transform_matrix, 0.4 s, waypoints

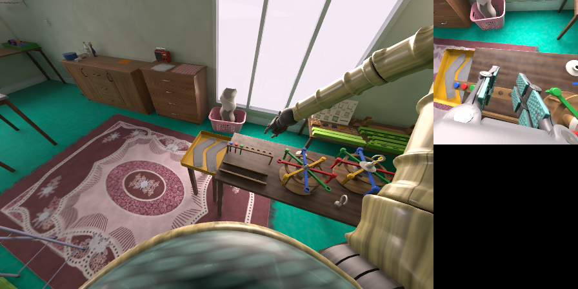R 773 -446 262, 51 -4 -86, -54 -79 -29, 38. Base. Head -8 46. Camera 130 -12 871, 69 -10 -72, -14 -99 0
matrix: 0.666 -0.542 0.512 0.773 -0.612 -0.790 -0.041 -0.446 0.427 -0.286 -0.858 0.262; gripper: 0.038
base: 0.000 0.000 0.000
head: -0.138 0.804

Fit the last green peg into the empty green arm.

matrix: 0.848 -0.060 0.527 0.828 -0.153 -0.979 0.135 -0.383 0.508 -0.195 -0.839 0.262
head: -0.135 0.805
